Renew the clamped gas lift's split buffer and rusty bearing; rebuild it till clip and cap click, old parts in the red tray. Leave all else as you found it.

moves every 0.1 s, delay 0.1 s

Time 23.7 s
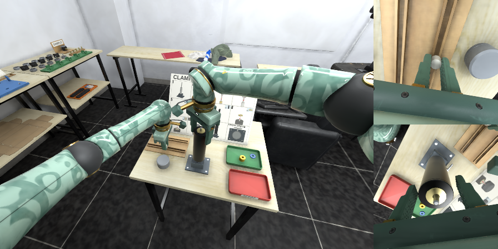C542 R511599344500600500441500581059e565532297 L475639367500600500477500403017e432580308 E509543

R500499499501500500460
R500499499501500500490
R500493499500500500490 L500499499501500500515
R500481499500500500490
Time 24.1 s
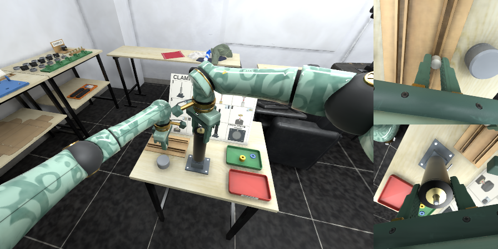C542 R511598344500600500441500581050e565531297 L475639367500600500477500403019e432580308 E509543

R500465500 L499499499500500500500
R500455499 L500498499
R500449500 L500494500
R499448500 L500487500
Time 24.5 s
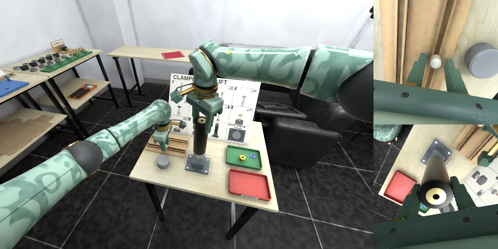C542 R511582344500600500441500581050e564522295 L475639367500600500476500403032e432580308 E509543

R499448500 L494475499500500500505
R500449499 L484464496
R500449499 L472458495
R499451499 L461459493
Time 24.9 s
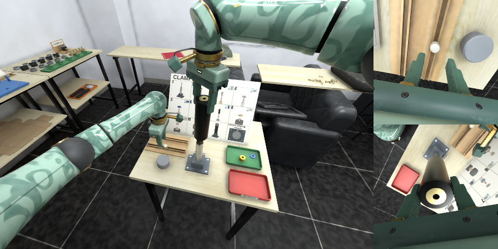C542 R511561344500600500441500581050e561510292 L469626366500600500476500403037e423576309 E509543

R495460497 L455461492500500500500
R488475493 L453463491
R480495489 L453463491
R473514485 L453463491
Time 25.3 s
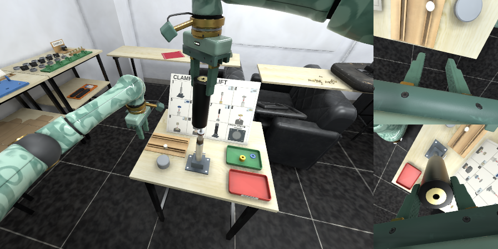C542 R507551342500600500441500581050e556505289 L450610363501600501476501403037e405569306 E509543

R473531484 L458467492499500501500
R478542487 L468474494
R483549489 L480484495
R485551491
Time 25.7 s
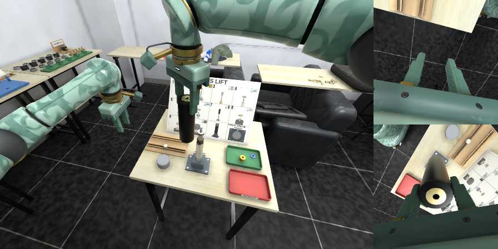C542 R497568337500600501441499581050e555513293 L437600360500600501477501403037e395562302 E509543

R485551491e497532509 L498498499
R485550490
R485550490 L500499499
R485550490
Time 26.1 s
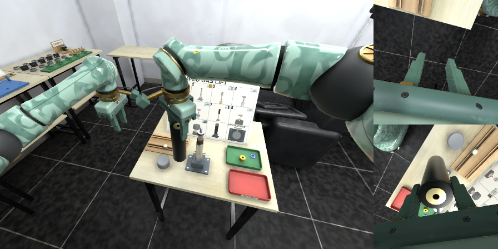C542 R490590333500600500441500581050e552526296 L436600360500600500476500403037e395562302 E509543

R487548492
R491545493
R496537496
R499526498
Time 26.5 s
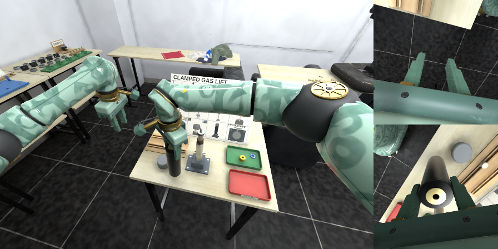C542 R486609331500600500441500581050e548538297 L436600360500600500476500403037e395562302 E509543

R500514499
R500507499
R500503499
hold
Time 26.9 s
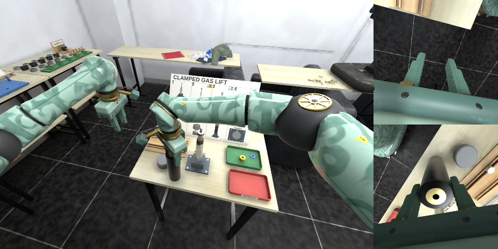C542 R486614331500600500441500581050e548541297 L436600360500600500476500403037e395562303 E509543

hold
R500498500
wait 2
R500498499
R500499499500500500516
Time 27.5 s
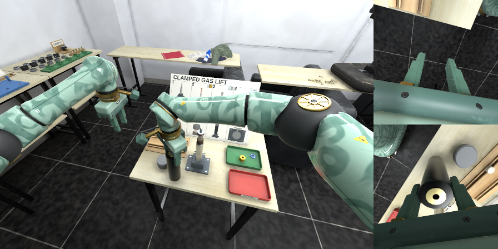C542 R486614331500600500441500581050e548541297 L436600360500600500476500403037e395562302 E509543

R500500499
hold
hold
hold
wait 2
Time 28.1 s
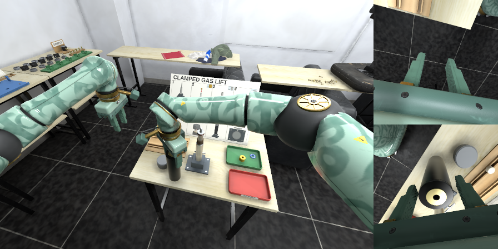C542 R486614331500600500441500581066e548541297 L436600360500600500476500403037e395562302 E509543

R501495499
R501488500
R500480500 L508497498
R500474500500500500471 L519494496
R509470500 L534490493
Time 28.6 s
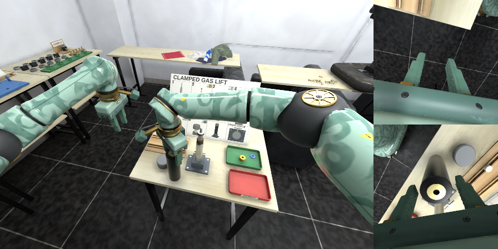C542 R486608331500600500441500581064e549536297 L438599360500600500476500403037e396562304 E509543

R520469499 L546488491
R535471499 L553486490
R548478500 L555485489
R556483500 L555485489500500499500
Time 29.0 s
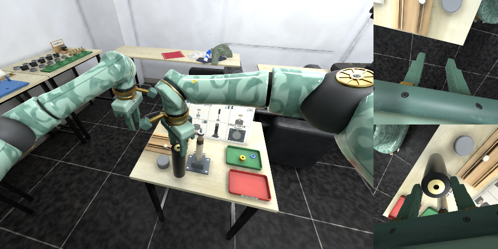C542 R496597331500600500441500581050e562528297 L457594356499600500477500403037e406557310 E509543

R558485500 L554485489e534492515
R558484499 L554485489
R558484499 L554486489
R558485499 L554486488
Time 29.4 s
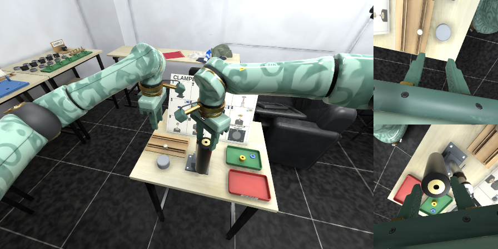C542 R520591331500600500441500581050e583523291 L479589351499600500477500403037e421553316 E509543

R558485500 L554486489
R558485500 L553485489501500499500e544489506
R557485500 L551486489
R548487499 L541496490
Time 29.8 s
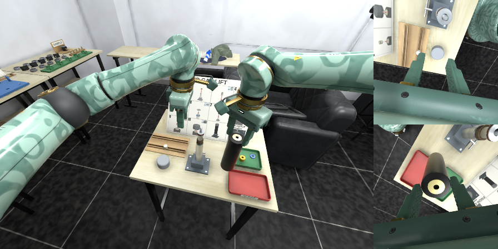C542 R544586331500600500441500581050e599519282 L501583347500600500477500403037e439547319 E509543

R536490499 L529510493
R520493500 L515523496
L504529499
R501498500 L499522499
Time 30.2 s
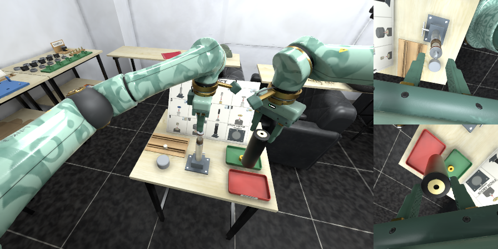C542 R556582331500600500441500581050e605518277 L512588344500600500477500403037e446552318 E509543

L499510499
hold
hold
L499499499500500500482
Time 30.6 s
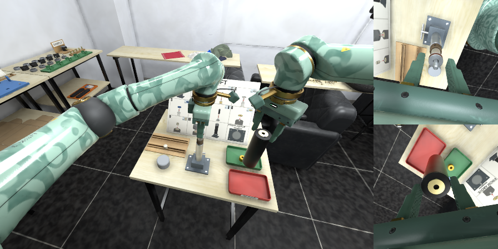C542 R557583331500600500441500581050e605518277 L512593344500600500477500403037e446554317 E509543

hold
hold
hold
hold
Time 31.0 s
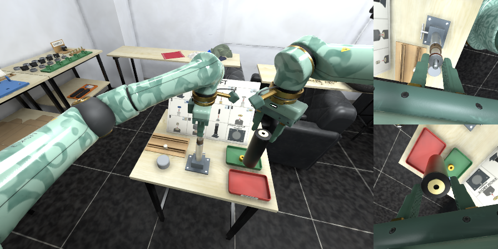C542 R557583331500600500441500581050e605518277 L512593344500600500477500403024e446554317 E509543

L500497500
L500494500
L500491499
L500489499
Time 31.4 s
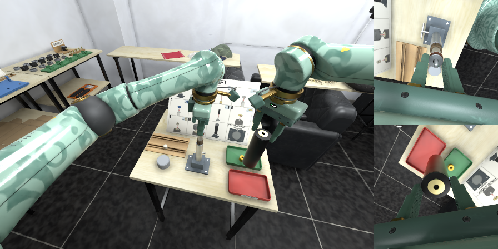C542 R557583331500600500441500581050e605518277 L512591344500600500477500403024e446553318 E509543

L500491499
hold
hold
hold
L499494499
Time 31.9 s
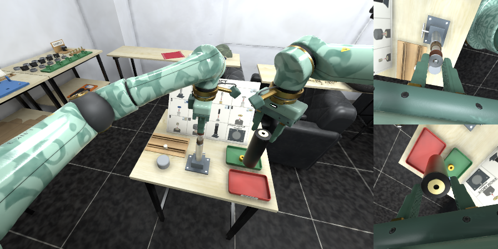C542 R557583331500600500441500581050e605518277 L512589344500600500477500403024e446551318 E509543

L499488500
L496485502
L491489504
L482504508e487509500
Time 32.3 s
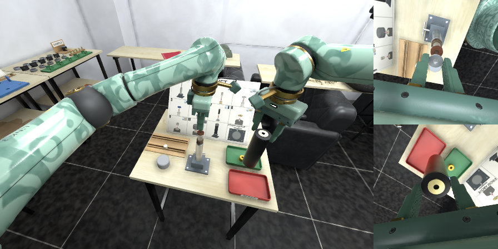C542 R557583331500600500441500581050e605518277 L510584345500600501477500403024e445547318 E509543

R497498500 L475520511
R487497503 L469531515
R475497507 L466534517
R459497511 L464536517
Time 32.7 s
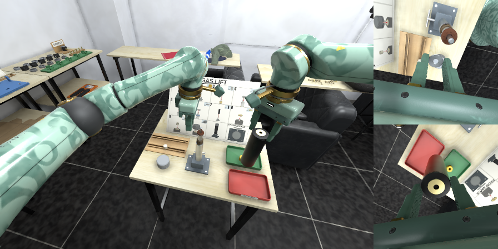C542 R552582332500600500441500581050e601518280 L499595352500600500477500403024e436557317 E509543

R449496514 L464536516
R443496515 L464536516500500501500
R443496516 L465536516
R443496516 L466535517
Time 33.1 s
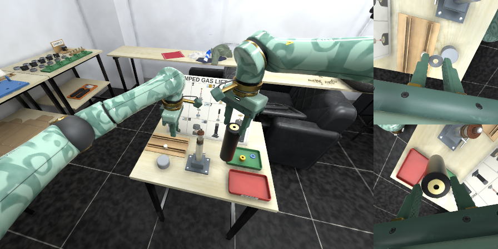C542 R530581339500600500441500581050e583518290 L484610359500600499476499403024e429567314 E509543

R446498515 L465535517
R457508511 L465536516
R471518508 L467536515
R486526504 L474537512
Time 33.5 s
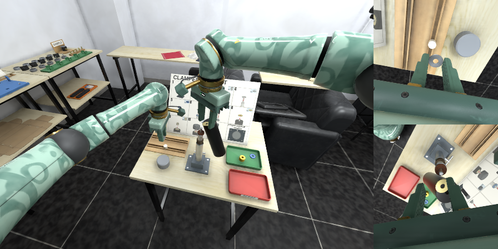C542 R512585344500600499441501581037e565522295 L470625367500600500477500403024e425574310 E509543

R496521502 L486529507
L496515502
hold
L501499499500500500500
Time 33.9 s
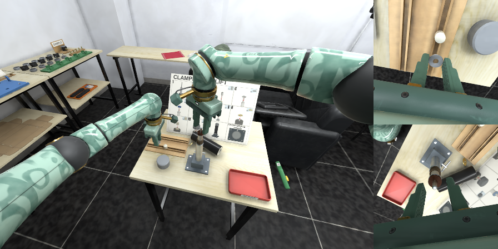C542 R511590345500600500441500581037e564525296 L466633369500600501477500403024e424577309 E509543

R500500499 L500499500
hold
hold
hold
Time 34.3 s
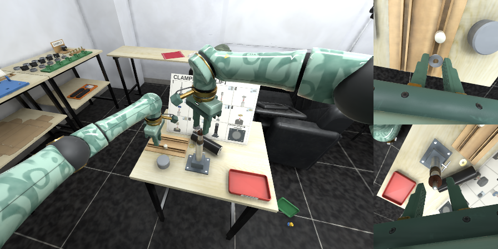C542 R511590344500600500441500581037e564525296 L466633369500600500477500403024e425577309 E509543

hold
hold
hold
hold
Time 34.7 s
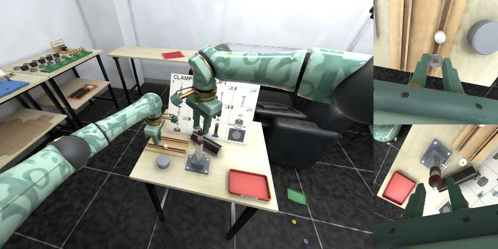C542 R511590344500600500441500581037e564525296 L466633369500600500477500403024e425577309 E509543

hold
hold
E491502
E468508
E435516
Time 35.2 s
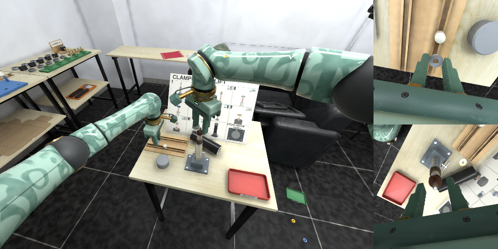C542 R507590345500600500438500579037e562525298 L462633368500600500480500402024e422576306 E508543

E401525
E375532
E360536
E359536
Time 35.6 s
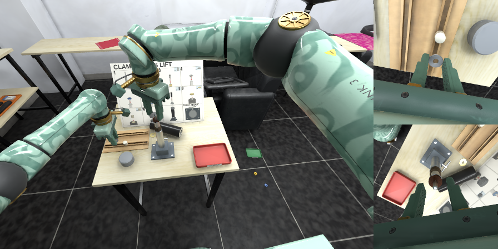C549 R456588339500600500410500543037e525523321 L405631339500600500526500403024e397574266 E481550

E372532
E398525
E434516
hold
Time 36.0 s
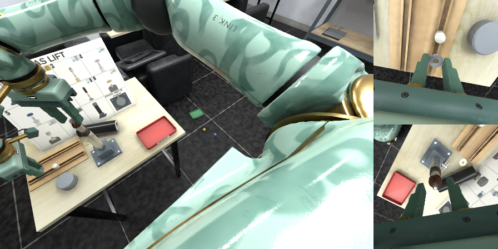C556 R412586310500600500400500497037e482521326 L367629287500600500567500426024e392572218 E454557

hold
hold
hold
hold
hold
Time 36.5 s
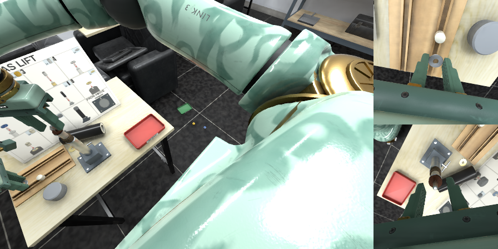C556 R409586306500600500400500492037e478521325 L364629281500600500570500429024e393572213 E451557

E501500
E513497
E538491
E572482
E605474
E630467
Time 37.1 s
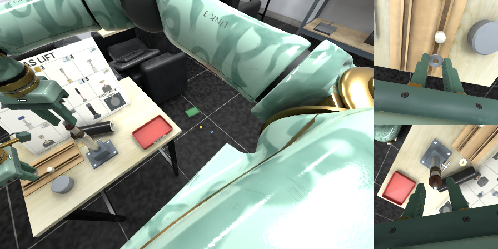C554 R422586319500600500400500510037e493522327 L374629302500600500557500418024e391573231 E461555

E642464
E640465
E623469
E595476
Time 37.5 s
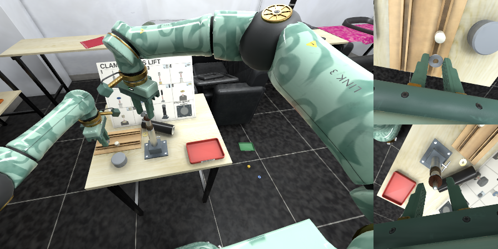C546 R481589345500600500422500562037e545524312 L431632357500600500503500400024e407575288 E494546

E558485
hold
hold
hold
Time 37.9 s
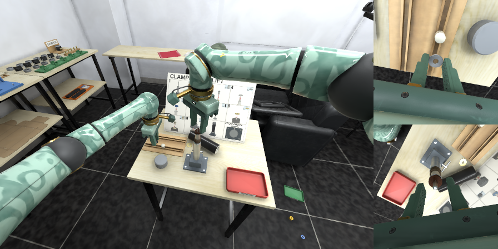C542 R510590345500600500440500580037e564525296 L465633369500600500477500403024e424576308 E509543

hold
hold
hold
R500492499 L493503490
R500485499500500500533 L485508479
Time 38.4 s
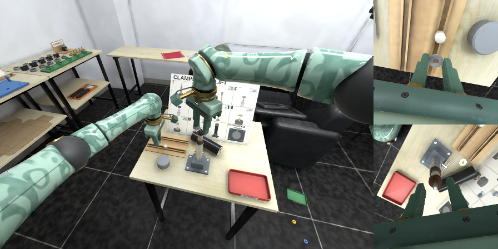C542 R511589344500600500441500581037e564525296 L465633368500600500477500403024e423577308 E509543

R502483499500502500500 L476512467
R506486499500505500500 L473515462
R509491499500509500500 L478517468
R511495499500512500500 L486516479
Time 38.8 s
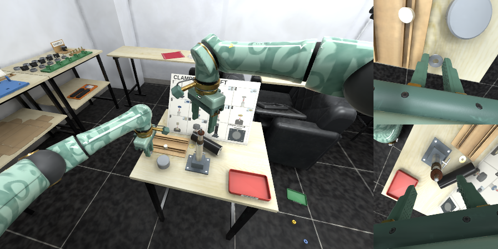C542 R513584344500600500446500584070e566522295 L456640355500600501477501403024e408582300 E509543

R514497499500515500500 L493513490
R517497499500518500500 L498509497
R519497499500519500500 L500505499
R519497498500519500500
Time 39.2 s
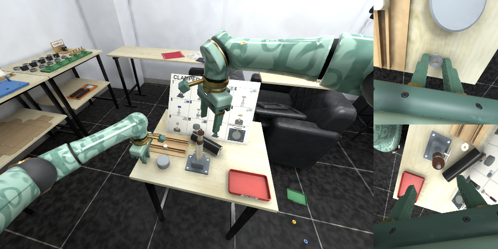C542 R520583344500600500468500595070e572521294 L454644352500600500477500403024e406584298 E509543

R518497498500519500500
R518497498500519500500
R519497499500519500500
R519497498499519499500
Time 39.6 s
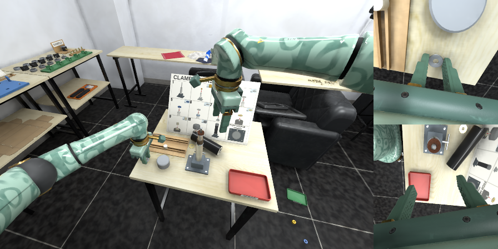C542 R527582343499600501496499600070e578520292 L454644352500600500477500403024e406584298 E509543

R518497498499519499500
R518497499500518500500
R518497499500518500500
R517497499500518500500
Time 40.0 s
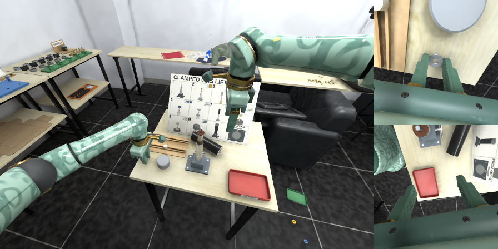C542 R535580343500600500523500597070e584520290 L454644352500600500477500403024e406584298 E509543

R514497499500514500500
R509498499500510500500
R505498499
hold
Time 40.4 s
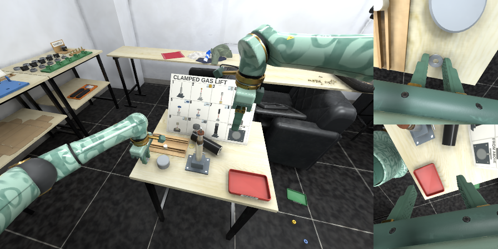C542 R539580343500600500538500593070e587519289 L454644352500600500477500403024e406584298 E509543

hold
hold
L500500500500500500513
hold
hold
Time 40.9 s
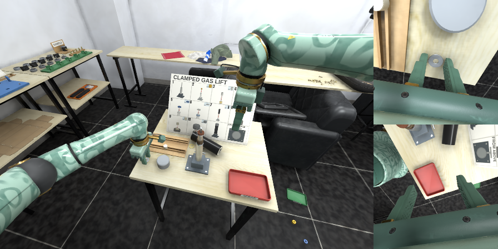C542 R539580343500600500537500593070e587519289 L454644352500600500477500403037e406584298 E509543

hold
L500499500
L500498500
L500496500
R500500499 L500494499
L501491504
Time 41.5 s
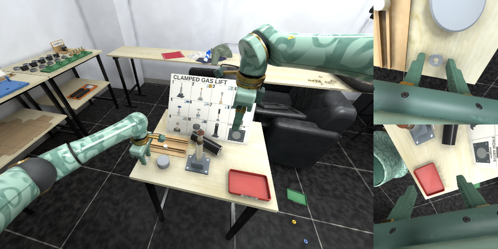C542 R539580342500600500537500593070e587519289 L454643352500600500477500403037e405583298 E509543

L504487513
L507487525
L511490537
L512496539500500500491
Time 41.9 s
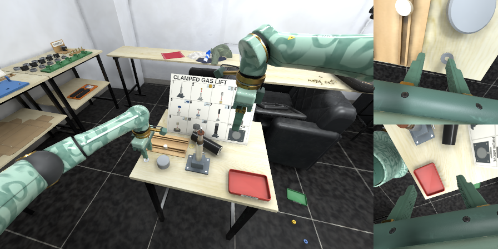C542 R539580342500600500537500593070e587519289 L457638362500600500477500403037e413580303 E509543

L510502531
L506508518
L502512507
L500511501
